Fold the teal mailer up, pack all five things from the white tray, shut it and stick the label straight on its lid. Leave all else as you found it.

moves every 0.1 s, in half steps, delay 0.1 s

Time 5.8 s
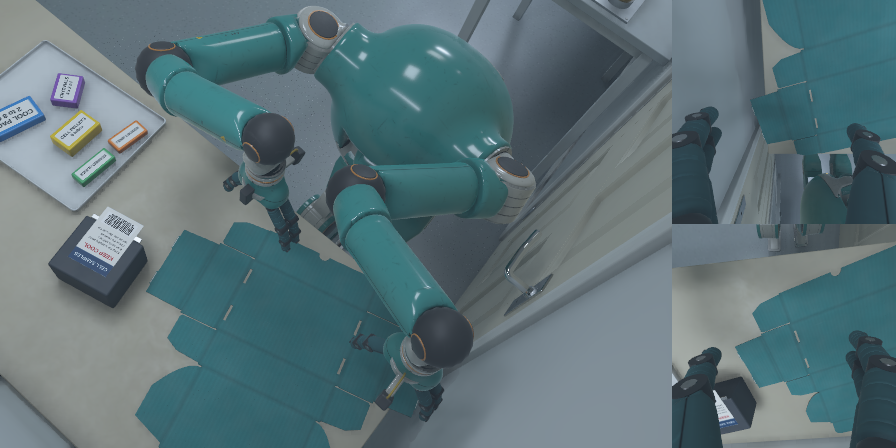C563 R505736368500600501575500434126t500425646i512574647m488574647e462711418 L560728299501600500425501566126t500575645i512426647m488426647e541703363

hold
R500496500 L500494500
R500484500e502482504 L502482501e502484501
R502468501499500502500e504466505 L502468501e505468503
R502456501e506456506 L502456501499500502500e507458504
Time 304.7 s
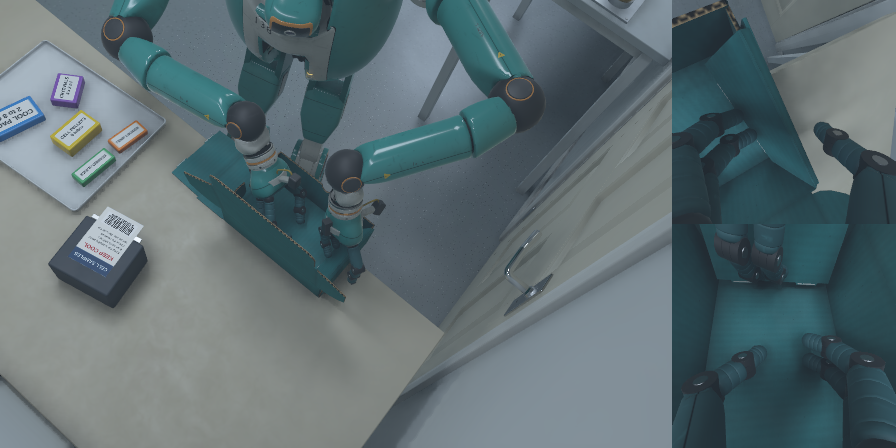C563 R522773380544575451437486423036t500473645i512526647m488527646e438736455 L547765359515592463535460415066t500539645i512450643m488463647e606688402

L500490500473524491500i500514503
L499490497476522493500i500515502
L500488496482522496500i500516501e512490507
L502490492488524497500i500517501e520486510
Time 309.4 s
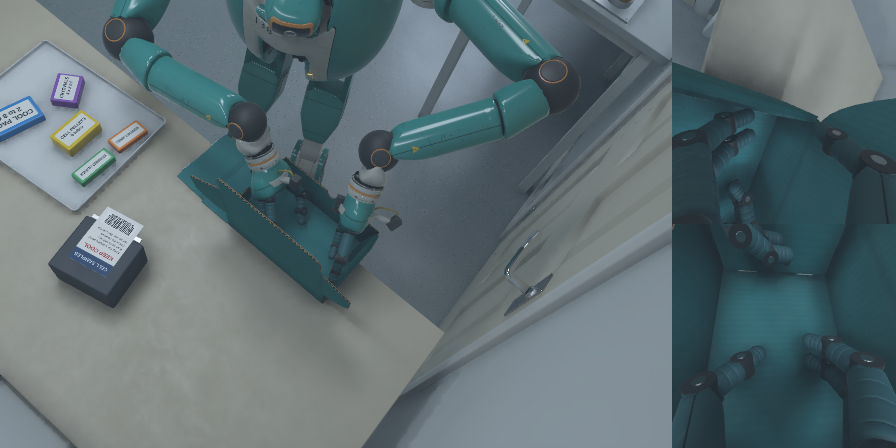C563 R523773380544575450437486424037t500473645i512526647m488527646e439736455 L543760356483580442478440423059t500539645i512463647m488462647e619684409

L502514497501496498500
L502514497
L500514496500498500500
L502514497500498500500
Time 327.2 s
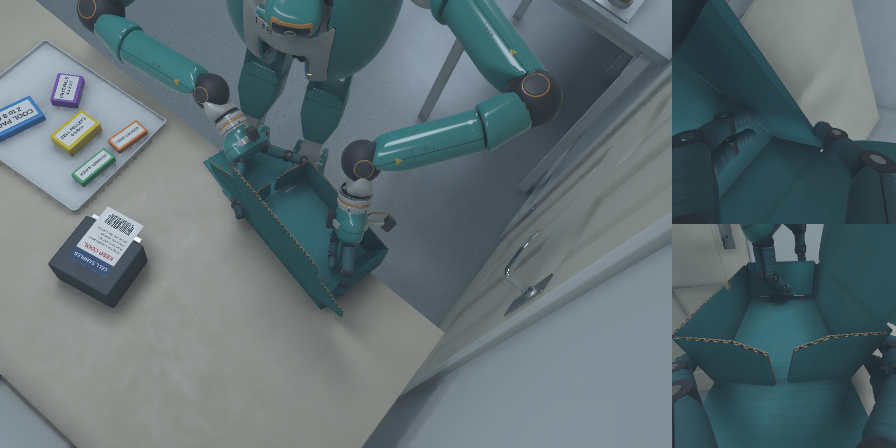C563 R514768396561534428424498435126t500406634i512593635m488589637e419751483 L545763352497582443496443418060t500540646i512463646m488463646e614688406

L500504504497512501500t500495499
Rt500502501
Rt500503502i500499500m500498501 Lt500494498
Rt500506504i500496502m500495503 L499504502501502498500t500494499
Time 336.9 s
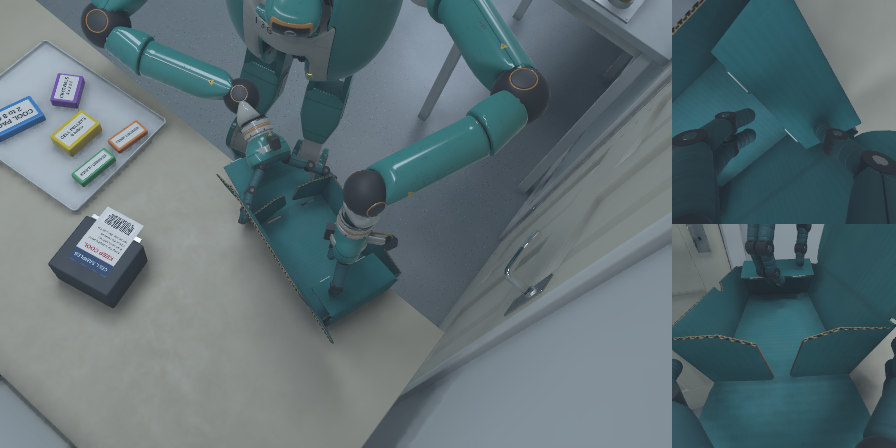C563 R523769390549534420415498448126t500398626i512602629m488602629e426743468 L543759351498599486482486403059t500539645i512463647m488463646e603684402

L505498496525516494500
L505498496522518495500
L508500495518522494500
L509502496513524494500t500498501
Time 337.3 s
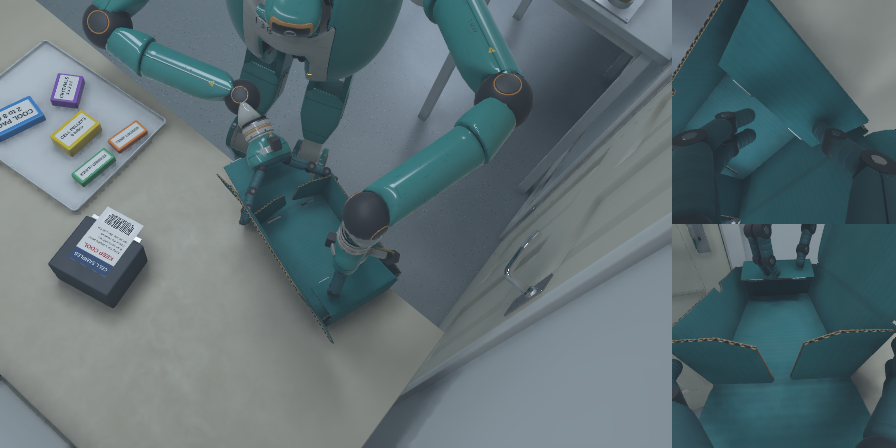C563 R523769390549534420415498448126t500398626i512602629m488602629e426743468 L544757351501600503470503405058t500537645i512463647m488463646e596686400

L505502499507516497500t500499501
L503504499
L503504499501500498500
Lt500501500
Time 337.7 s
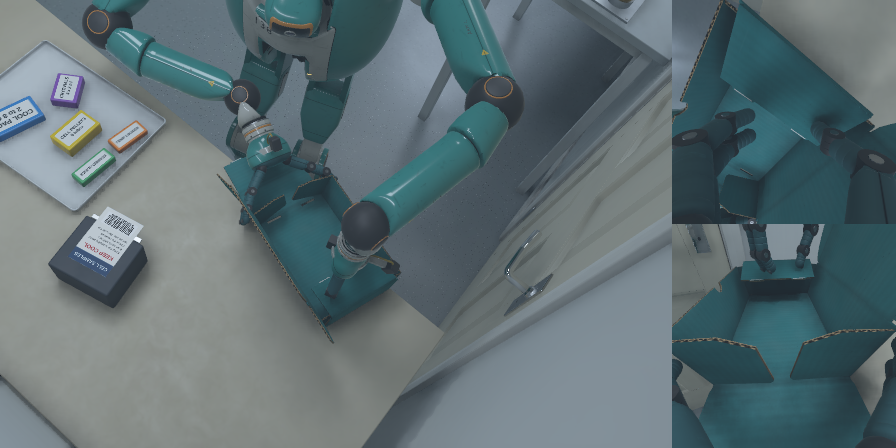C563 R523769390549534420415498448126t500398626i512602629m488602629e426743468 L545757351502600507461507408057t500537646i512463647m488463646e595686399

L503506499501500498500
Lt500501500
R501500498
Lt500496500i500505499m500504500
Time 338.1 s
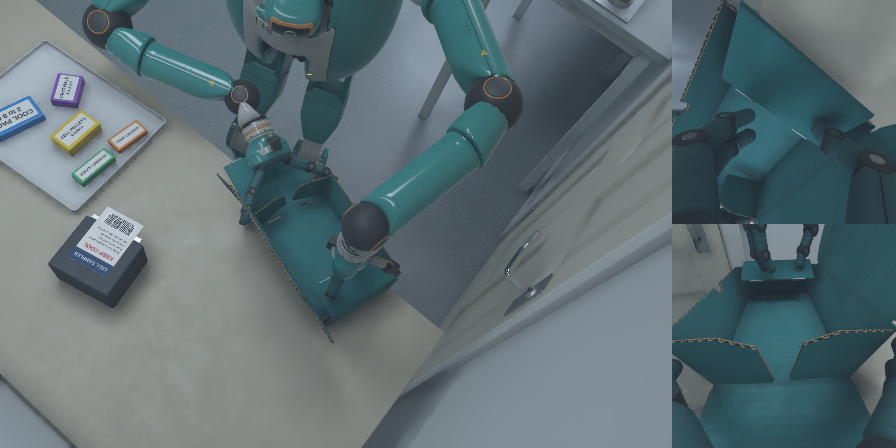C563 R523769390549534420415498448126t500398626i512602629m488602629e426743468 L545757351503600508461508408057t500537646i512463647m488463646e595687399

L503504495501506498500t500495500i500511499m500511500
L504504493501512498500i500506500m500510500
L504504493500514500500t500495500i500505500m500505500
L505506491498514499500t500495500i500503500m500503500
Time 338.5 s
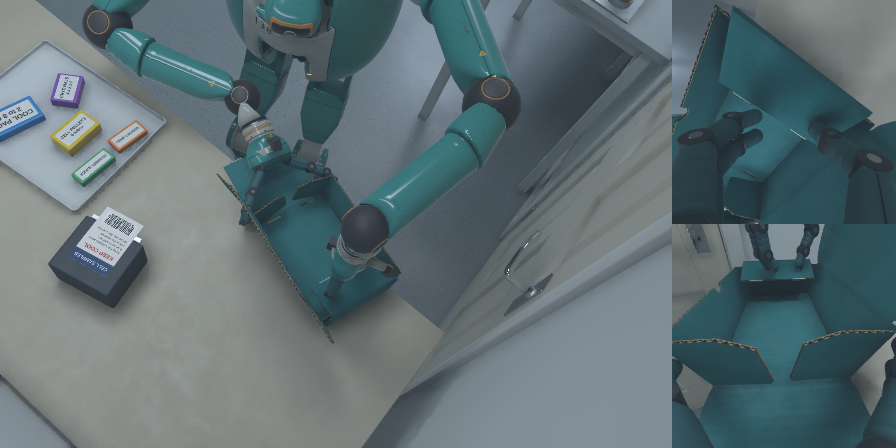C563 R523769390549534420415498448126t500398626i512602629m488602629e426743468 L545757350503600508455508411045t500533646i512470647m488472647e594687399

L504506490496514500500t500498500i500501500m500501500
R500500500 L502506492495514501500t500494499i500505499m500506499
L502506492493510503500t500488497i500510498m500511498
L500506493492504505500t500484496i500514497m500513497
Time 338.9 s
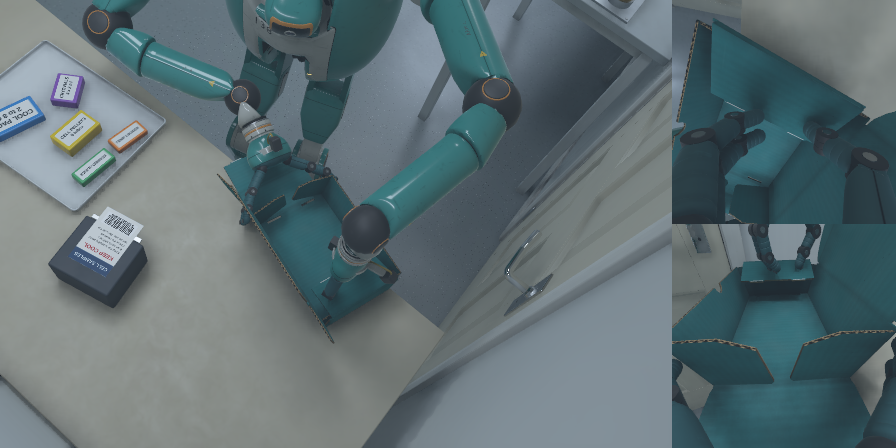C563 R523769390549534420415498448126t500398626i512602629m488602629e426743468 L545757348502600504446505416033t500526645i512475646m488476646e595687399

L500506496490502505500t500502501i500499501m500497501
L502504501487500506500t500509503e530490509
L503502502488500509500t500514504i500492502
L502504501490500508500t500511502
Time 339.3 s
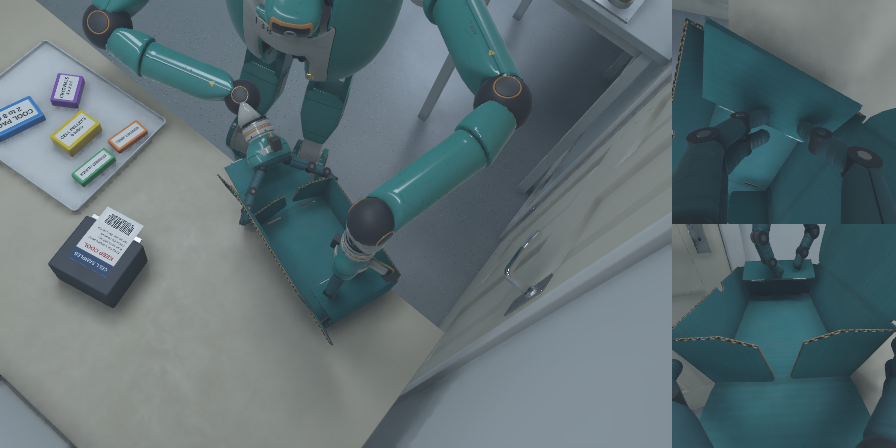C563 R523768390549534420415498448126t500398626i512602629m488602629e426743468 L545758348497600495445494416034t500526645i512475647m488475647e601686401

Lt500507501
hold
Li500499500
Lt500501500i500499500
L501502498497498501500t500506500i500493500m500495500
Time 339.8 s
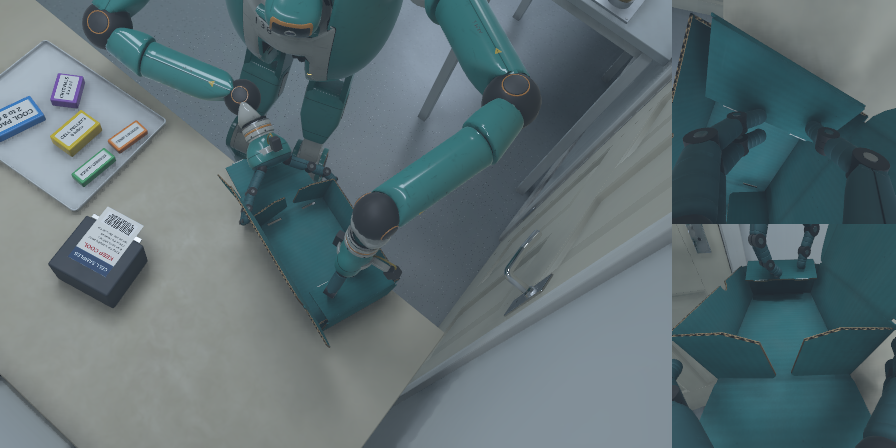C563 R523769390549534420415498448126t500398626i512602629m488602629e426743468 L545758348495600493446492416040t500531646i512474647m488474647e602686401

R501500498 L503500499489492507500t500516500i500483500m500486500
R502500497500502500500e507514507 L505498499478484513500t500518499i500477499m500484500
R503500495e511520509 L505496499473476514500t500509499i500478499
R503502495500502500500e511518509 L505496499476472513500t500501500i500483499
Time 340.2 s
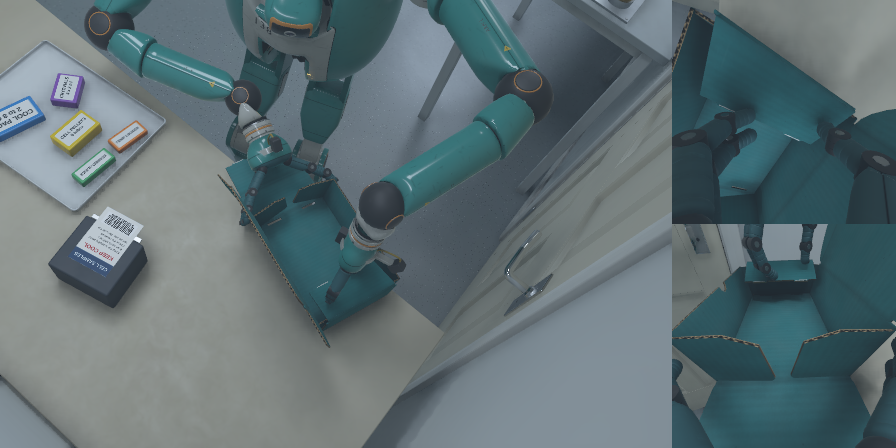C563 R523769389548534419414498449126t500398626i512602629m488602629e428746469 L546758347490597478457476413072t500547645i512457646m488460647e610685404

R501500494500502500500e512514507 L505496496480466509500i500489499
R501500494500504500500e510514506 L505498491487460506500t500498500i500494500
Re507510504 L507500488493456503500i500498500
L510500487500454500500i500502501
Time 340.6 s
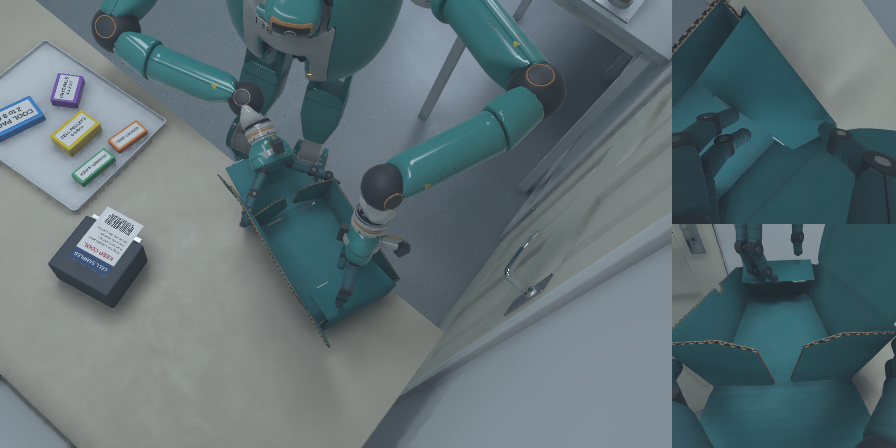C563 R523769388546534418413498450126t500398626i512602629m488602629e430748470 L547757345494594465484465408075t500544646i512447645m488458647e611684405

L508498486505456499500i500504501
L507500488510462499500i500506501
L507502488513470501500i500507501
L509504489517476503500i500507501
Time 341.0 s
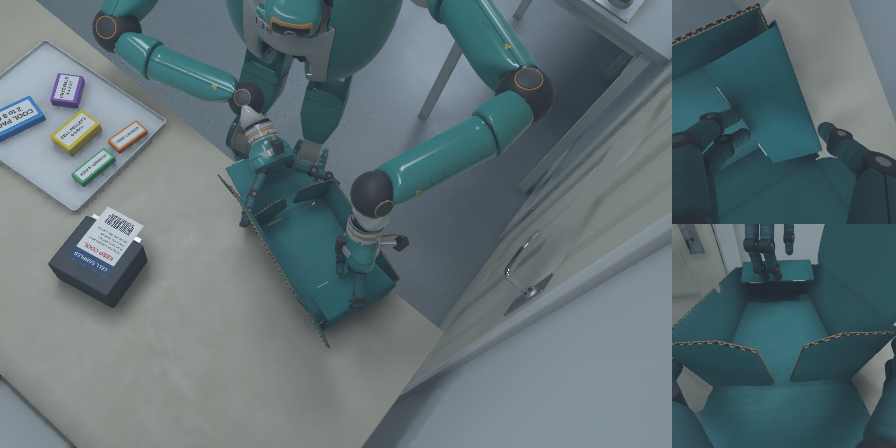C563 R523769388546534418413498450126t500398626i512602629m488602629e430748470 L549757343504596471512471405073t500544645i512451646m488458647e606684403

L509508489521480504500i500507501
L506508490523486505500i500506500
L502510492525494506500i500505500
L501510494525500506500i500504500
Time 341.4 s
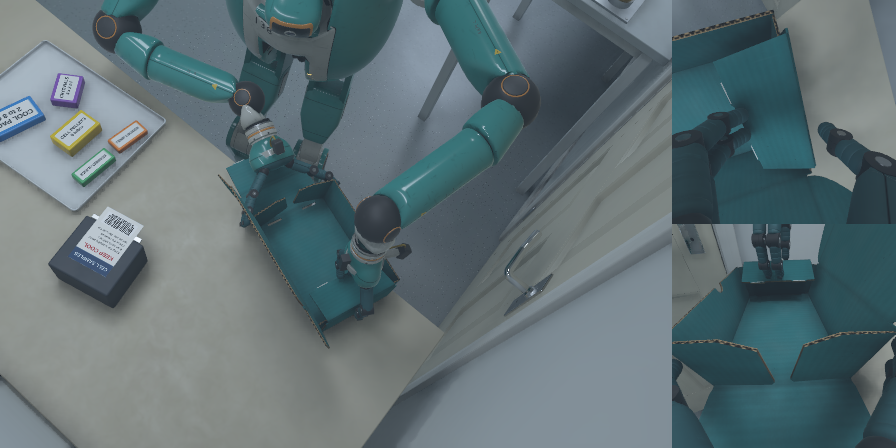C563 R523769388546534418413498450126t500398626i512602629m488602629e430748470 L551758341503599489523489403070t500544645i512457647m488458647e601687401

L500510496525504506500
L499510497521506504500
L499506497512504503500
hold
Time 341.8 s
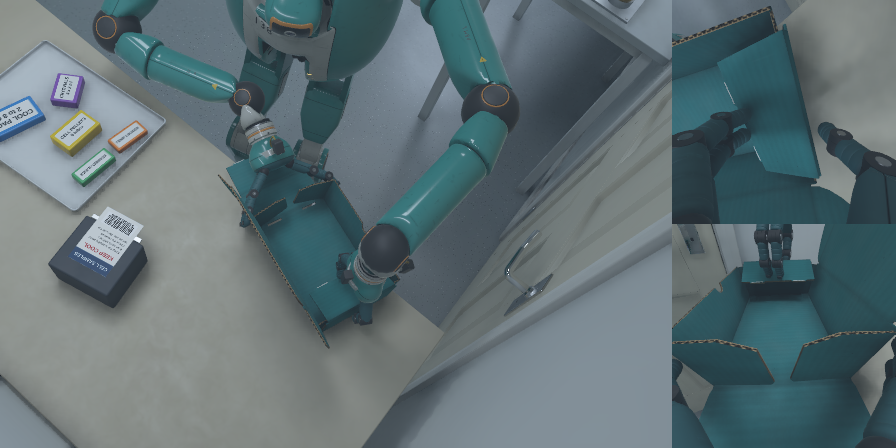C563 R523769388546534418413498450126t500398626i512602629m488602629e430748470 L551760341499600504520504402069t500544645i512459647m488458647e594691399

Li500501500
Li500500499
Li500499500
hold
R499500502
Li500499500
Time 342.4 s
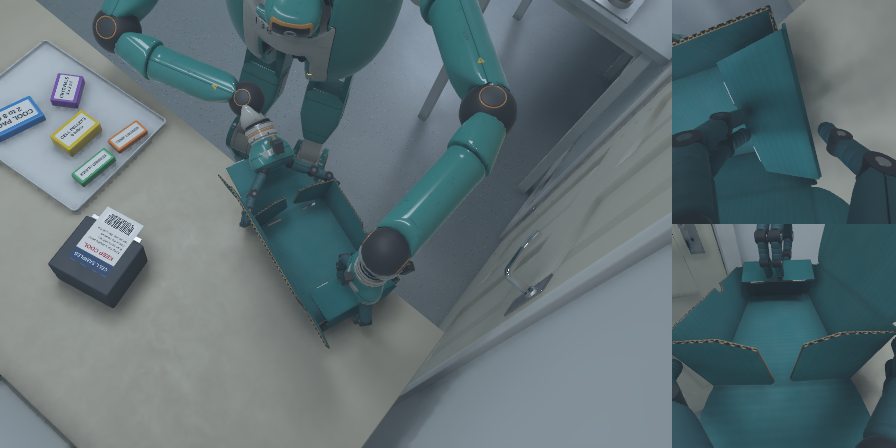C563 R523769388546534418413498450126t500398626i512602629m488602629e430748470 L551760341499600504520504402069t500544645i512458647m488458647e594691399

hold
hold
R501500498t500508507i500491505m500490505 L497500501500504500500i500499500
R502500497t500502502i500499501m500499501e506508506 L495500501498508499500
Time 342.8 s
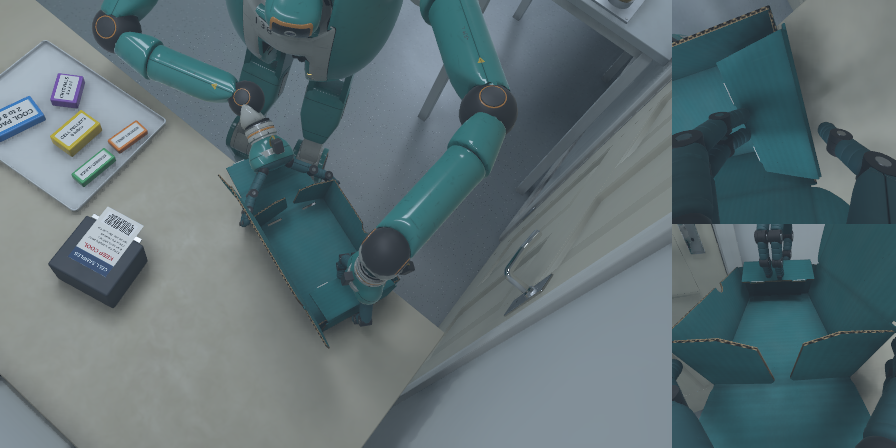C563 R523769388546534418413498450126t500399626i512601630m488601630e430748470 L550760341499600504519504402070t500544645i512457647m488458647e594691399

Rt500507505i500495504m500495504e508514510 L495500501498510499500
R502500497t500505504i500494503m500495502 L495502501498510499500
Rt500504504i500495502m500492504e503506502 L495502501497510501500
R502500497t500500501i500501499m500503498 L496500500497510501500
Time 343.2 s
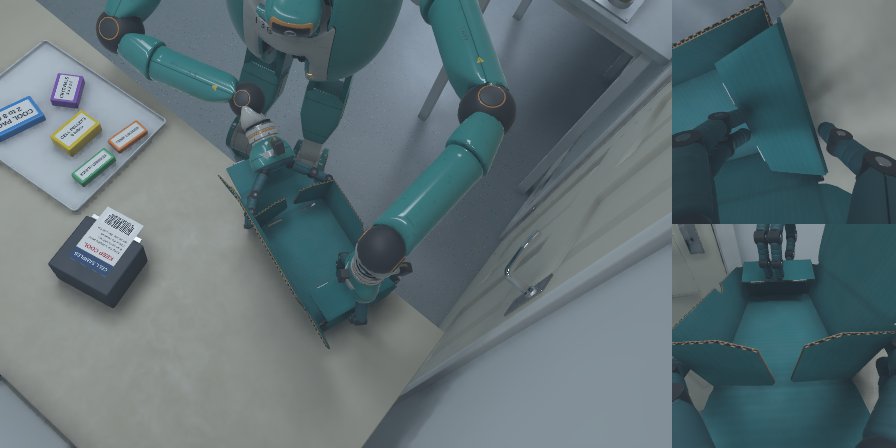C563 R524768387546534418413498450126t500404631i512595633m488593635e431750471 L549760341500600503512503401070t500544645i512457647m488458647e594691399

R501500498t500508505i500497503m500500501 L496500502498510499500
Rt500516509i500491506m500494505 L493500503497510501500e502490501
Rt500518510i500485510m500488508 L493500503497510501500
Rt500517509i500481510m500487507 L495500504497510501500t500498500
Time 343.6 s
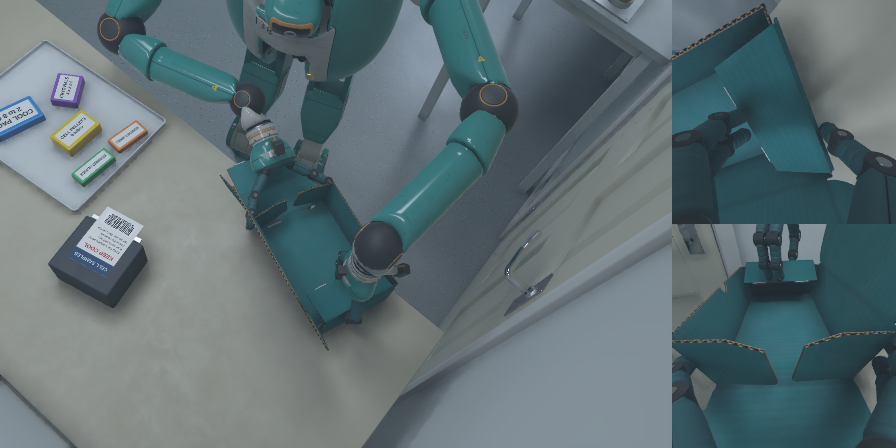C563 R524768387546534418413498450126t500412636i512594635m488590638e431751471 L548760341500600501504501400072t500546645i512457647m488458647e594690399

Rt500517509i500479510m500485506
Rt500514507m500486505 L498500503500502500500t500498500i500501500m500501500
Rt500506504i500492504m500492503 Lt500494500i500504500m500504500
Rt500502502i500496503m500496502 Lt500489500i500507500m500507500
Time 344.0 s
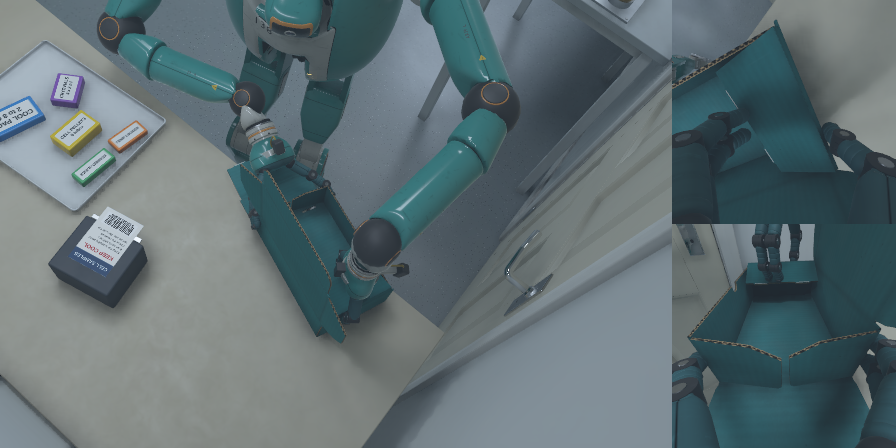C563 R523768388546534418413498451126t500417640i512585639m488584640e431751471 L548760342500600500502500400073t500548645i512458647m488458647e595690399

Rt500499500i500499501m500498501 L499502502t500484499i500510499m500510499
R502504497t500499499i500500501m500499500 L499502502496500500500t500476497i500515498m500514498
Rt500499499i500501499m500501499 L497504501491502499500t500475495i500515497m500514497
R500500496i500501499m500502499 L497502501490502501500t500473494i500518497m500517497
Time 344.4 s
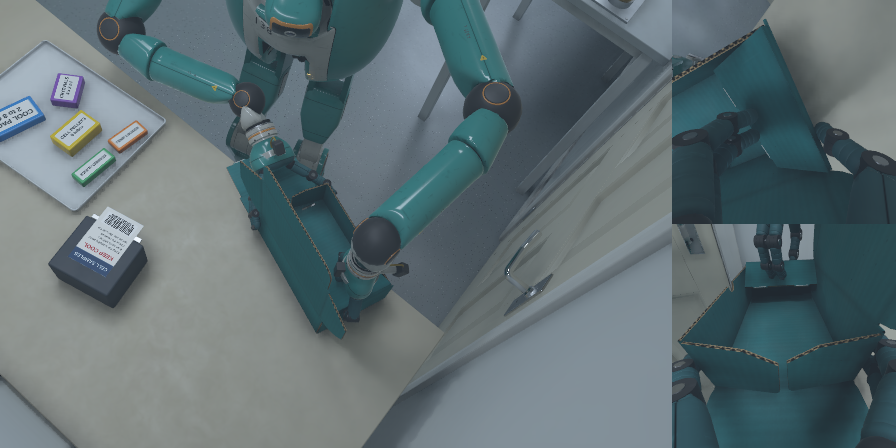C563 R524769387546534418413498450126t500412637i512587638m488585639e431751471 L548760341500600496502496400046t500534645i512470645m488472645e596689399

Rt500501501m500502499 L497504501490500501500t500475494i500517497m500516497
R500498493m500503499 L498506499488500500500i500514498m500512498
R499498490 L497506501487500499500t500485496i500509499m500506499
L496506502484500500500t500492499i500503501m500499502
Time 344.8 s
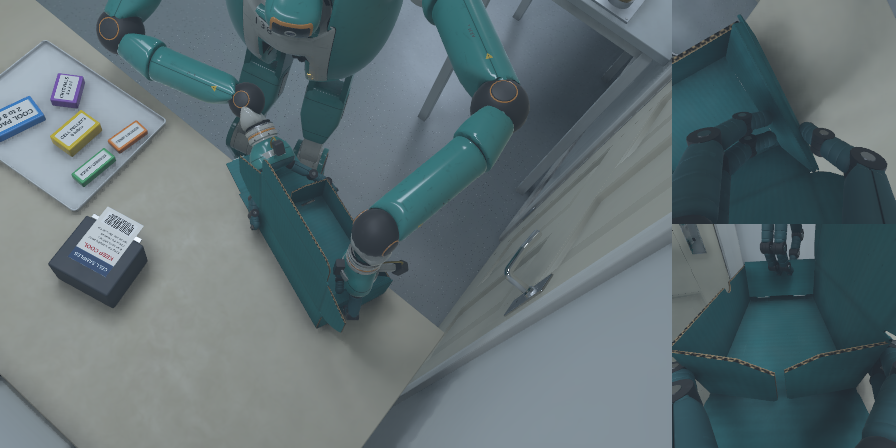C563 R524769387547534419414498449126t500408635i512589637m488588638e431750471 L548761340500599487502487401022t500523643i512482644m488487643e599688400

R498498492500504500500m500501499 L496506500483500501500t500496500i500499502m500495503
R498498492i500499501 L497508501481498500500t500498500i500496501m500494502
R498500492t500504503 L498508499478498498500t500499500i500495502m500494502
L499506497477500500500t500500499i500496501m500495501
